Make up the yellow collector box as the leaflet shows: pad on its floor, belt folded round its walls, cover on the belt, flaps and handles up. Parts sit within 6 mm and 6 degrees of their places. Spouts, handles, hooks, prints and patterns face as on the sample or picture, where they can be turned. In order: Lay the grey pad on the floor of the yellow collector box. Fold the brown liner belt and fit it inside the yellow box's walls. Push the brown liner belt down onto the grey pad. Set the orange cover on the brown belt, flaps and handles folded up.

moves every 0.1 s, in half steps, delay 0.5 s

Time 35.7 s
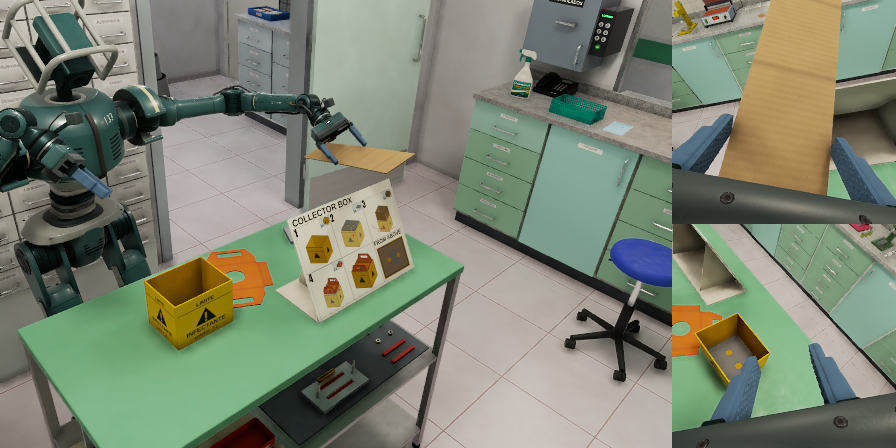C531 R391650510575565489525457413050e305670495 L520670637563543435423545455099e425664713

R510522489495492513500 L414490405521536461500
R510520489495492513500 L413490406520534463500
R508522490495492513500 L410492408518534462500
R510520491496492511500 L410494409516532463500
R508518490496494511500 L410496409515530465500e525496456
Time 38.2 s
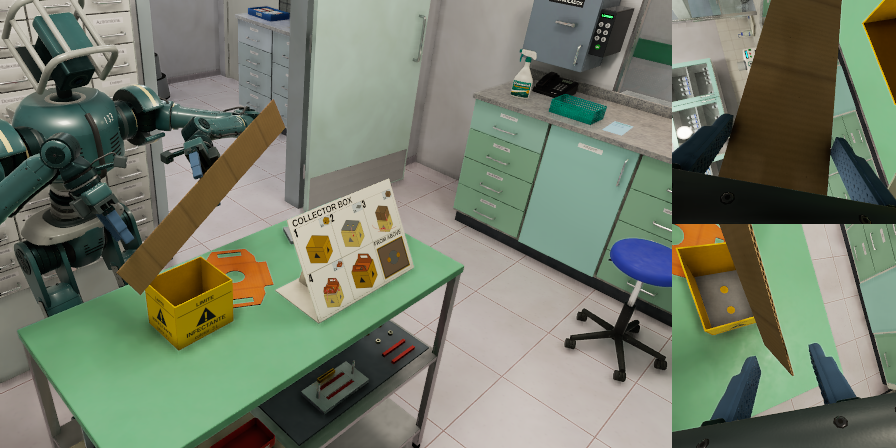C531 R399670502548587492560461430042e316668497 L434660547528530409528588538099e442663665

R508516501502490530500e540462525
R504524499501496515500e519488511
R501532498e496500499
R500534500e489500494
R500522500e493500495
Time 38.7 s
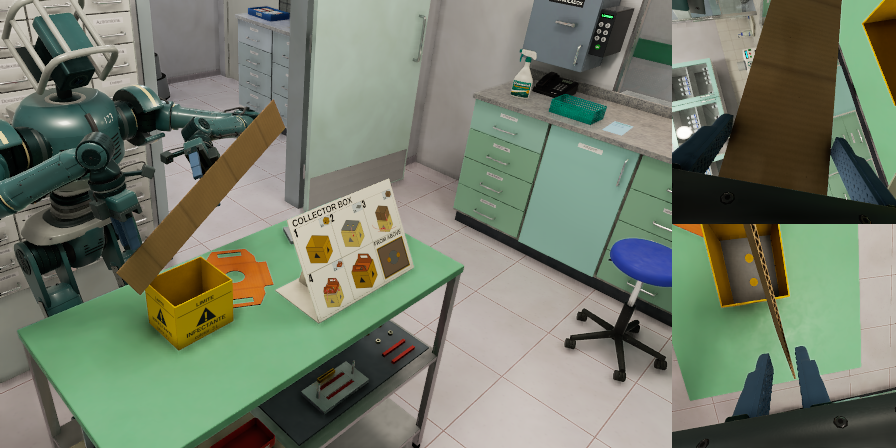C531 R403674502512599499578490438024e331651503 L434660547528530409528588538099e442664665

hold
hold
hold
R498500499500500500476
hold
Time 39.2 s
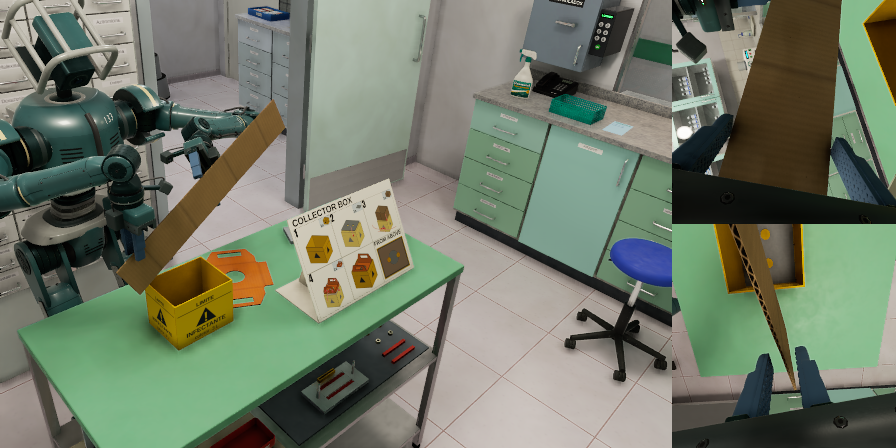C531 R403681502501600499581499441024e332649504 L434660547528530409528588538099e442664665

R500500500
hold
hold
hold
hold
hold
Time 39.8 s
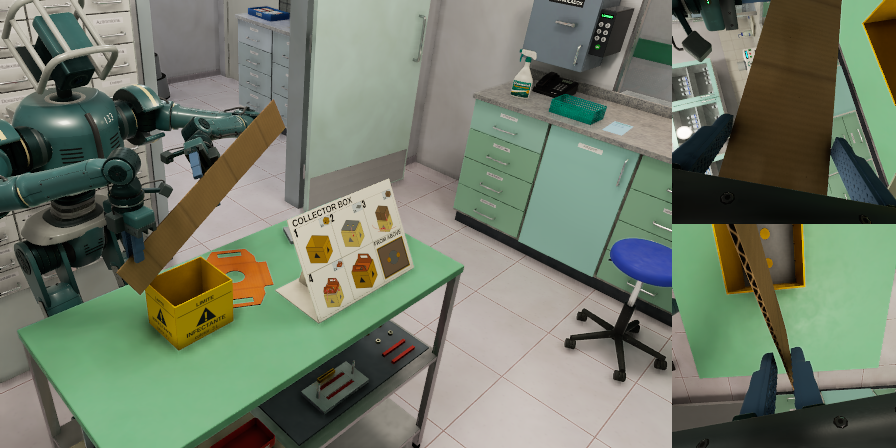C531 R403682502501600499581499441011e331649504 L434660547528530409528588538099e442664665

L500500500500498500511
hold
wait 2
L492500505
L477500517
R500496500497500503500 L472500530502500505500
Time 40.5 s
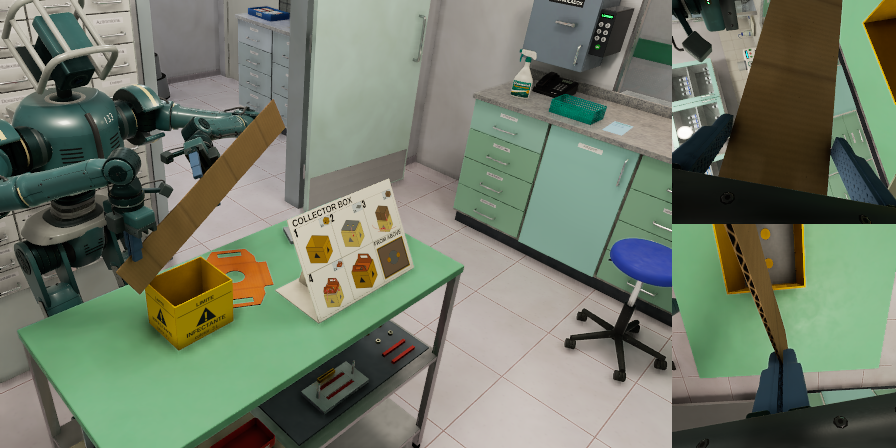C531 R403682502501600500581499441002e332649504 L434660547529530409528588538104e442664665

R501490503488500510500e514472514 L481498540507496511500
R503490503479500516500e524458522 L511496553513490524500
R503492503474502518500e525458526 L546494566522480540500
R500498500475500516500e521466523 L572498575528470553500
R498502495476498513500e513468517 L583502581531464556500
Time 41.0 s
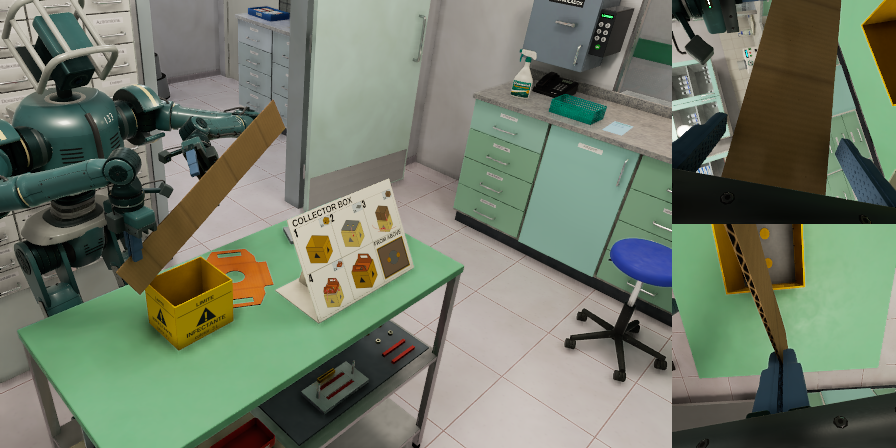C531 R403682502501600499581499441002e332649504 L431660549529530409527588538110e442664667

R495504492479498511500e507470515 L588508585531460554500
R492500493483498511500e507472515 L587512587532456552500
R492494493487498512500e510472519 L584518584529456549500
R493484491488500515500e514470524 L581520583527456544500
R494480493489502513500e518472526 L568518572524462534500
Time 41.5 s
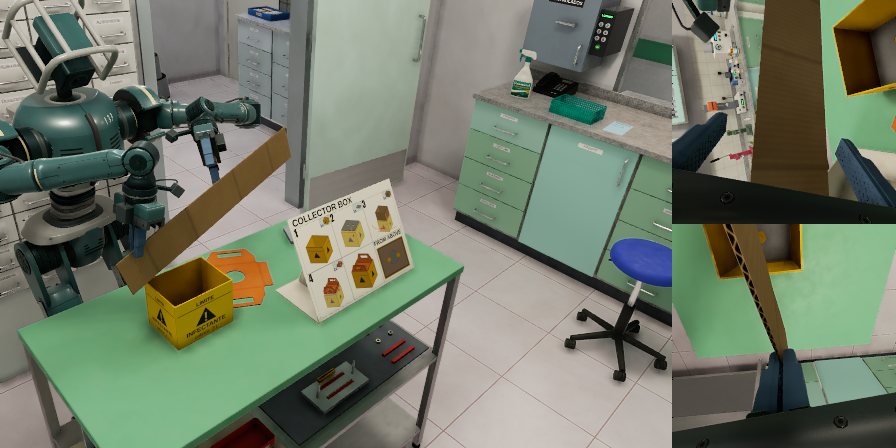C531 R404680502487597479581498441002e337639510 L440660565530554421491584554110e440657677

R495480496492502510500e513476522 L548514554518474521500
R497484497495500507500 L529508532511484510500
L512504513505492504500
L504502501502498501500
hold
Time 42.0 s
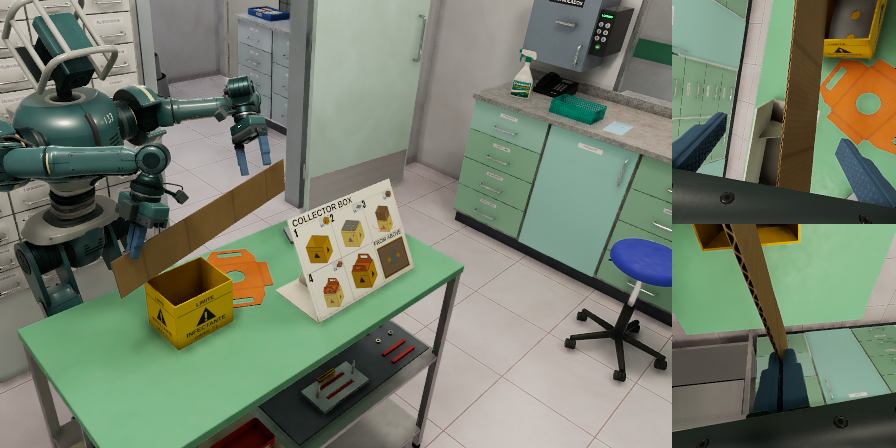C531 R402679500477591466582499442002e340633514 L460663586524582448440555558110e440653680

hold
L499502497507500509460
L499506496515498518460
R500500500500500500500 L500510494522498527460
L502512494527498536460
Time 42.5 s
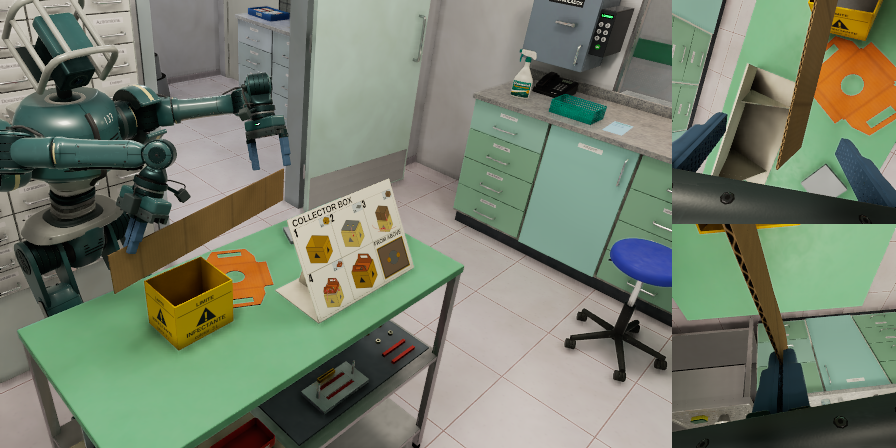C531 R401676499472589463581501442002e342629517 L468665594521589458427542554110e439652680

R500500500 L500510494527498536460
L500510494523498530460e495474437
L499516497515500518460e495478466
L500524500507500509463e499494491
L499530502
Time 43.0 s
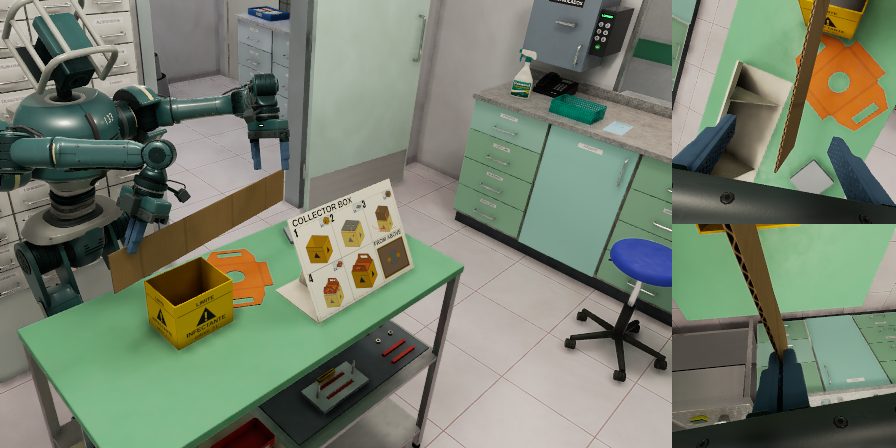C531 R401676499472588462581501442002e342629517 L468666593510594467422528556089e440650673

L500532500
L500522500
hold
hold
hold
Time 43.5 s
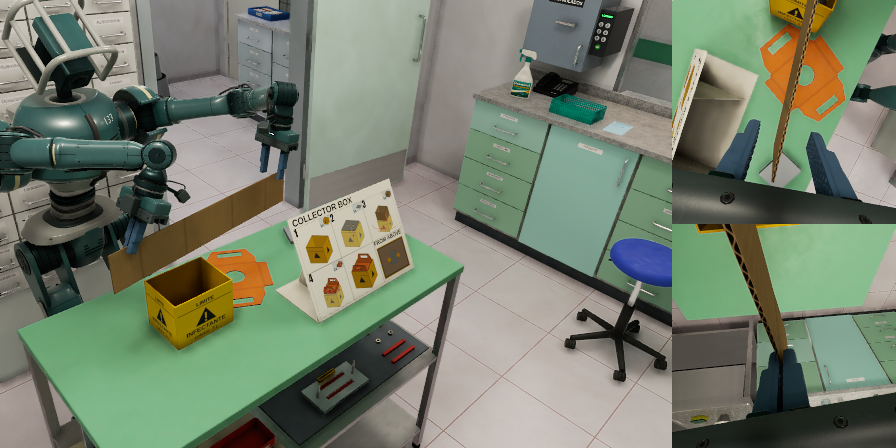C531 R401675499472588462581501442002e342629517 L468671592487598484419499558039e440646661

L502500501500500500476
hold
L500500500
hold
hold
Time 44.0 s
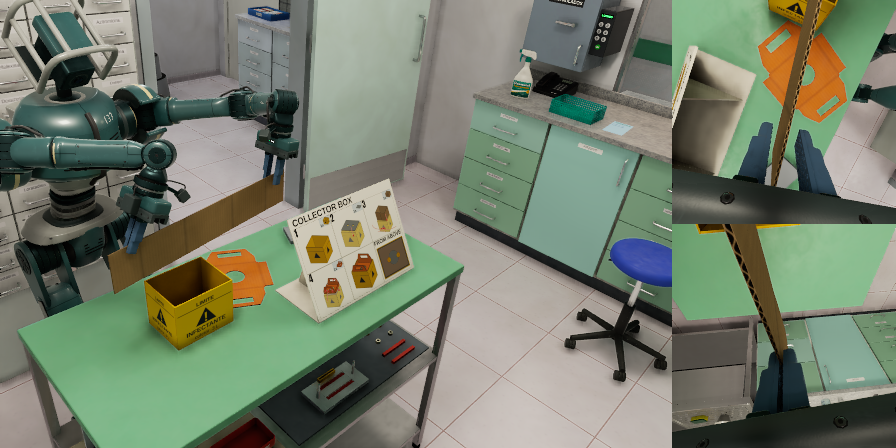C531 R401676499472588462581501442002e342629517 L468675592487598484419499558025e441647662

hold
L498500499500492500500
L495500502501476498500
L492498504501456498500
L490498505501438498500
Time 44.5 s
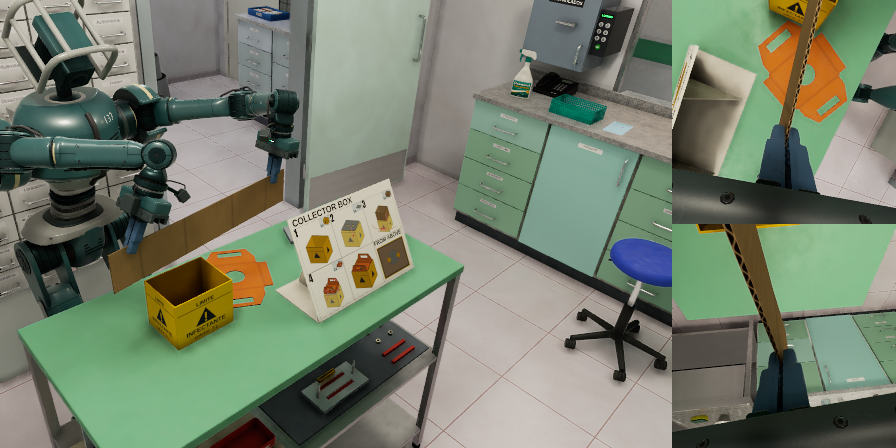C531 R401676499472588463581501442002e342629517 L468675592488598484419499558002e441647662

L486500503501428498500
L484502503501422498500
L485500501501420498500
L485500499501418498500
L484500496501418498500
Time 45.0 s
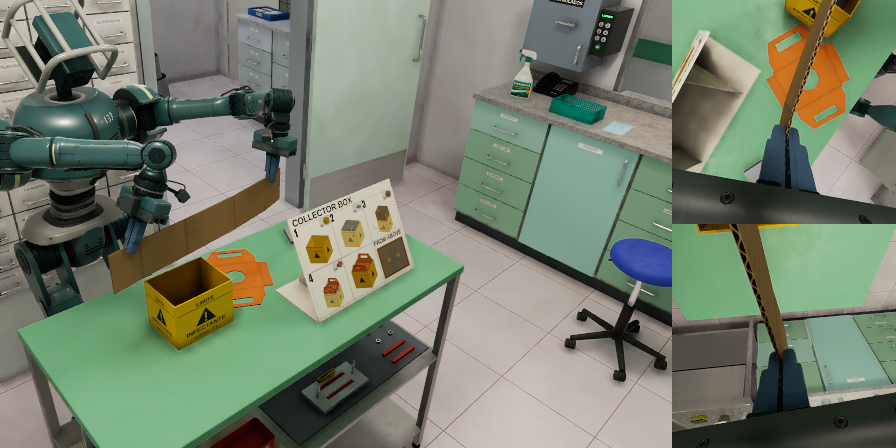C531 R401676499472589463581501442002e341629517 L467675592492598482408500538002e441648665

L485500495501420498500
L488500491501418498500
L489500490501416498500e497482480
L490500488501416498500e496478471
L490500486501418498500
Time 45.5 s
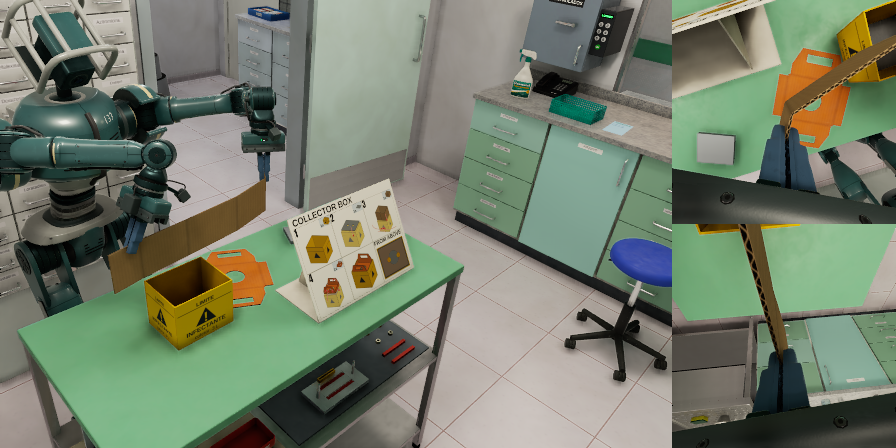C531 R401676499472589463581501442002e342629517 L462675592508598481408500462002e440647671

L494500487501430498500
L497500490501446498500
L499500496501466498500
L501500498
hold
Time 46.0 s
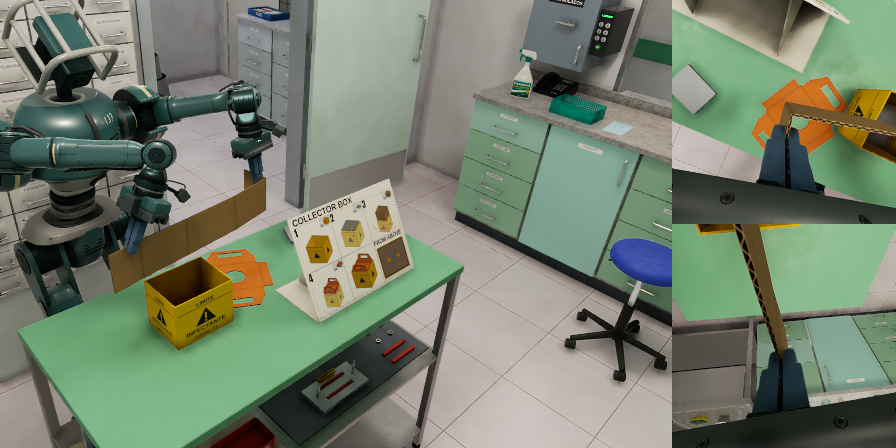C531 R401676499473589463581501442002e342629517 L459675589518598492458500409002e440643665

hold
L501500504503514499539
L502496507502532501500
L503488510500552500500
R500500500497500501500 L506482513500566500500
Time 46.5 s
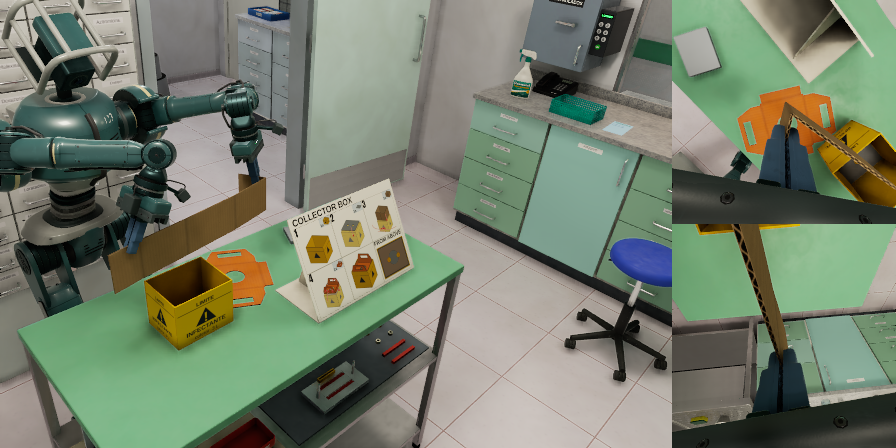C531 R401676499473589463581500442002e342629517 L458675588520598497484500401002e439642661

L508476514502572501500
L509472512501574503500
L510472508499566502500
L509476505499554502500
L506472500494546500500
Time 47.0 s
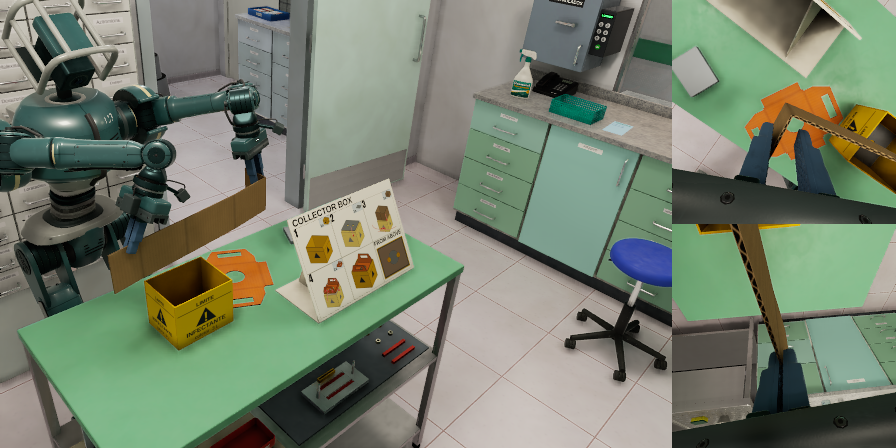C531 R401676499473589463581501442002e341629517 L459673590519598492457501410028e440642664

L505466493488544498500
L499466480481552493500
L492472469476562491500
L487480465472568490500
L485486465471570487500
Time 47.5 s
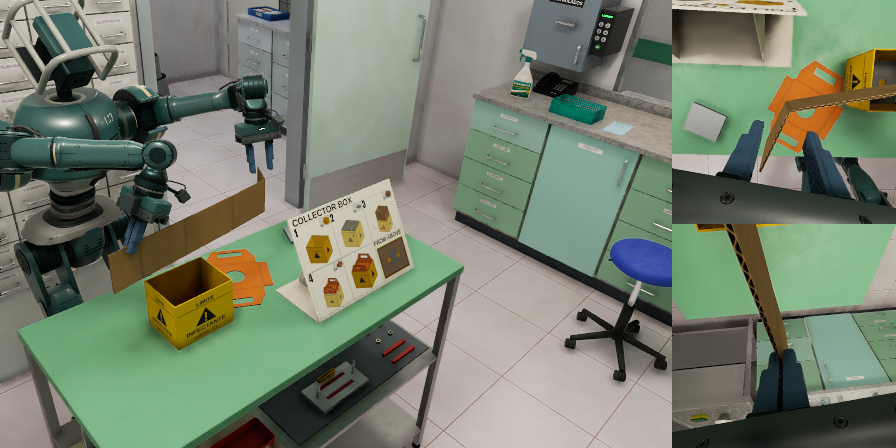C531 R401676499472588462581500442002e342629517 L461665592510598481412500452041e439643668

L482496462469570486500
L480504461468570484500
L479518465466564483500e505534510
L479526469468558484500
L485528477475544487500
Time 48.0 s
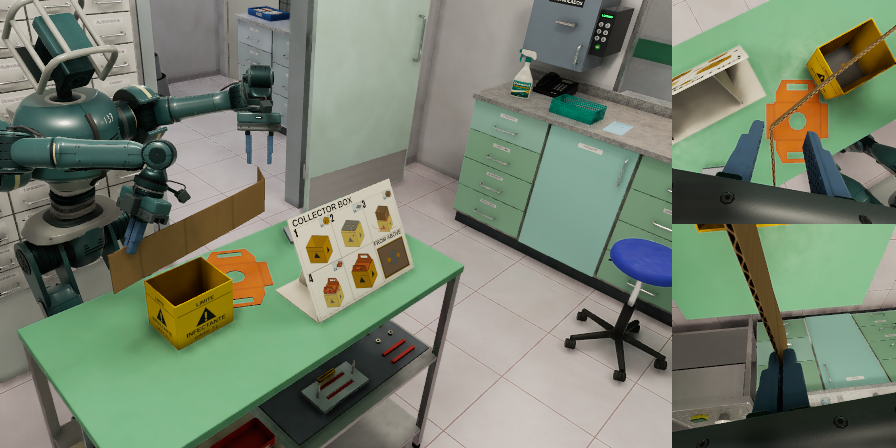C531 R401676499472588462581500442002e342629517 L460659585502591459400502499041e440645670

L489522483483530489500
L493514491489516494500
hold
hold
hold
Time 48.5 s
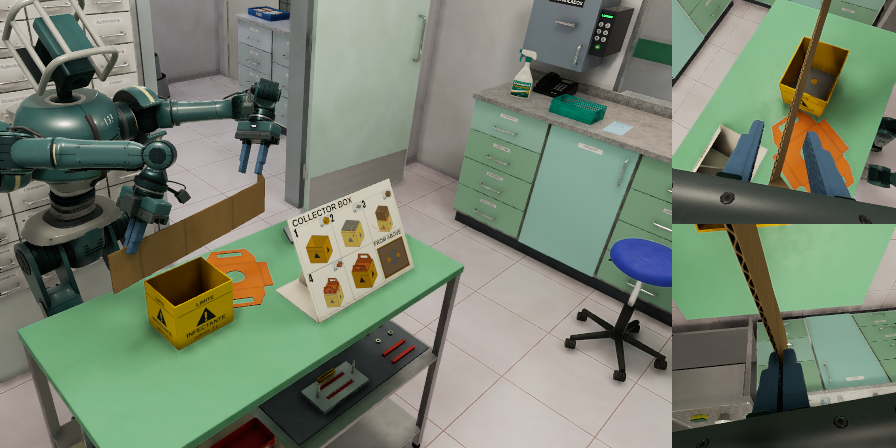C531 R401676499472588462581500442002e342630517 L455662576485577438417524550041e441654673

L501506498507498511483
L503512497515496523500
L504516495523494532500
L503518497524494534500
L503524499516496525500
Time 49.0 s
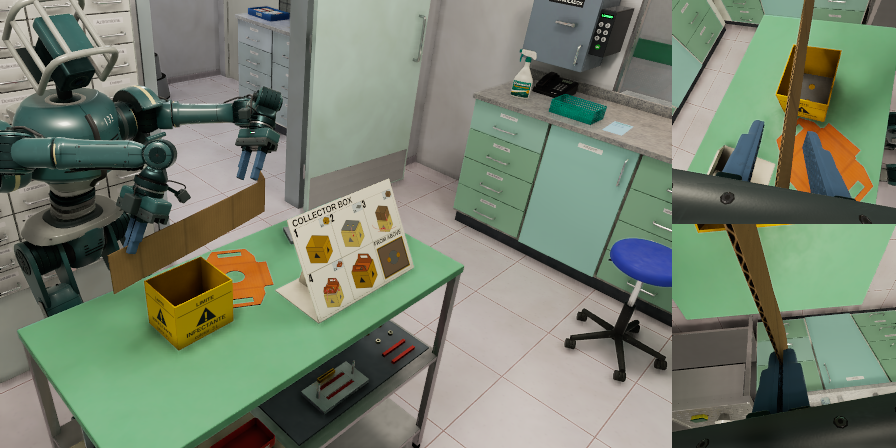C531 R401676499472588462581500442002e342630517 L454664575482574435424531557041e441658674

L503528499509498512500
L500534500
L500532500502500501500
L500520500
L500508500
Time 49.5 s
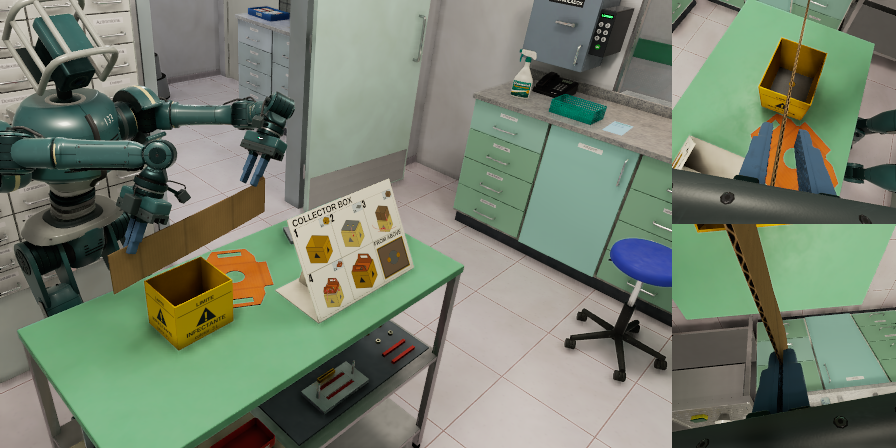C531 R401676499472588462581500442002e342630517 L455669574465577446417502556024e442657664

hold
hold
L500500500500500500476
hold
hold
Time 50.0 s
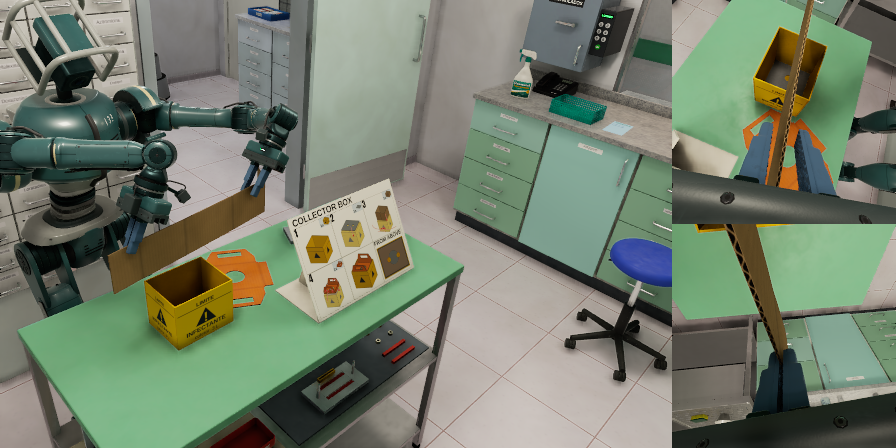C531 R401676499472588462581500442002e342630517 L455675574464577447417499556024e442660665

hold
hold
hold
hold
hold
R489506502501516498500e494492498 L498504495498492499500
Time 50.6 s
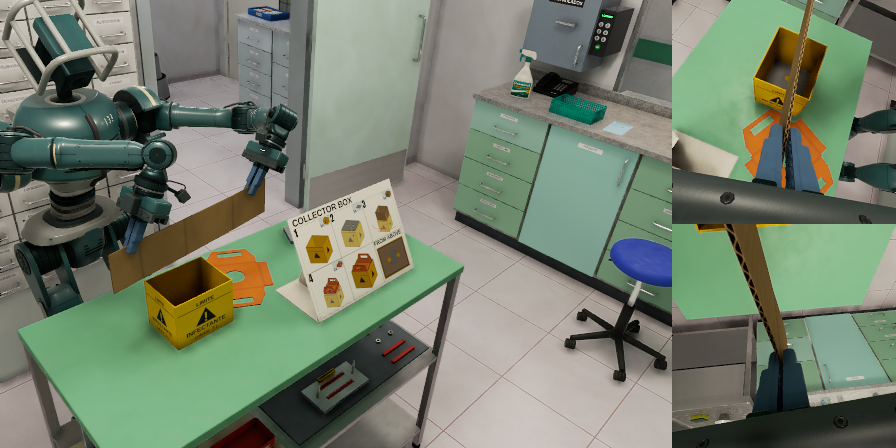C531 R401676499472588462581500442002e342630517 L455675574464577447417499556003e442660665

R473514505501534498500e489482500 L494508487499484497500
R456526509500554494500e479480494 L487512476498472493500
R446536514502568490500e468492482 L483514466498464489500
R444540520504578489500e462504471 L478512460497460486500
R450538526507582488500 L478510460497458486500
R457532531508584490500 L477508458494460487500
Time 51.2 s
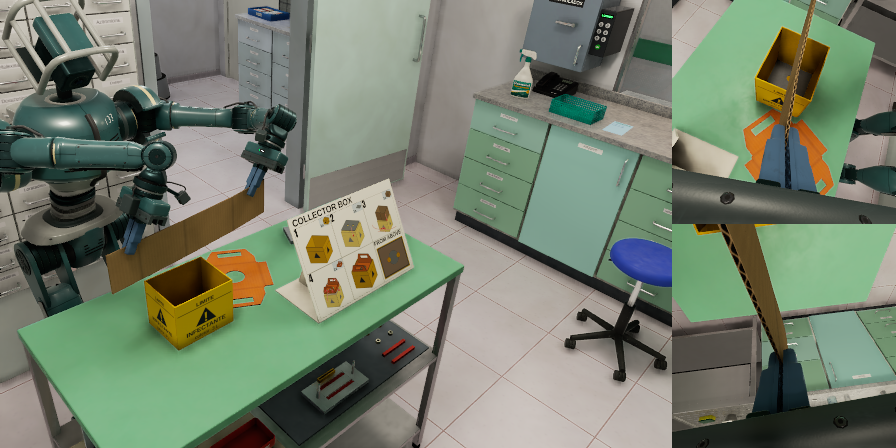C531 R399677499469588465574500433002e341628517 L454676573468577445414500551002e442660666

R464524536510584491500 L477506458493460489500
R470516540511584493500 L478502456494460493500
R473506544510584497500 L477502458492460497500
R481498546509586499500 L475502457492460499500
R485492546510586502500 L475500459491462501500
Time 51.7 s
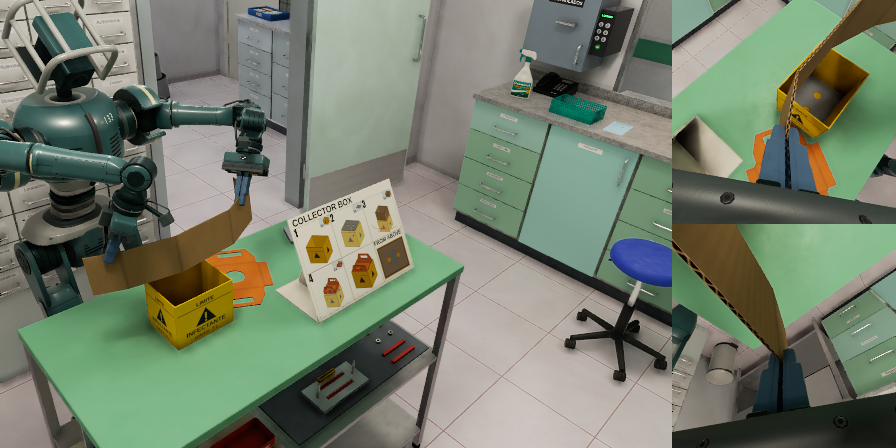C531 R386686504463592490521498402002e333628512 L449679564494578437403510522002e442659669

R492490546510584502500 L471500457493462502500
R496490545508584501500 L469500457492462504500
R499492544508586501500 L465504457492460504500
R503496544509586499500e439494493 L464506459493460502500
R509502539510584497500e441490498 L463508461493460502500
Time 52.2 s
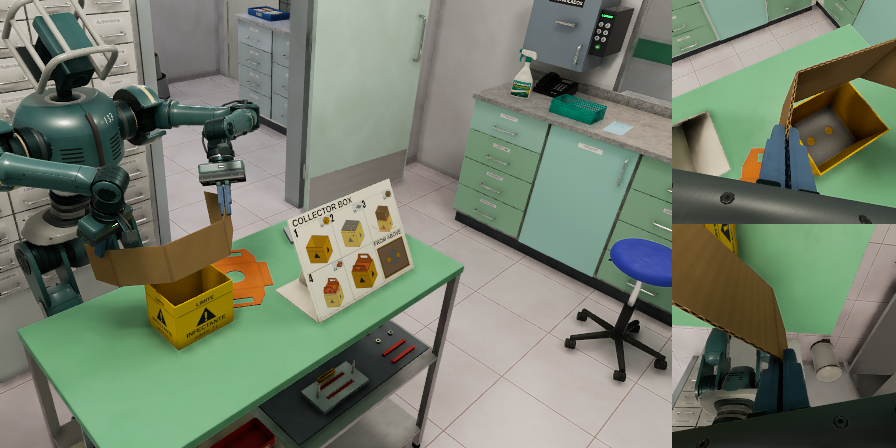C531 R379688517474593526440506420002e318630504 L442680551521573435402512483002e441656659

R515506535510584497500e443494498 L462510463494460500500
R519510530510580497500e451508495 L464512465496460501500
R521512525508574495500e460514494 L469512469496462499500
R521510518508558496500e475506497 L479510477496470499500
R518506515505540498500e489496502 L486506486496478499500
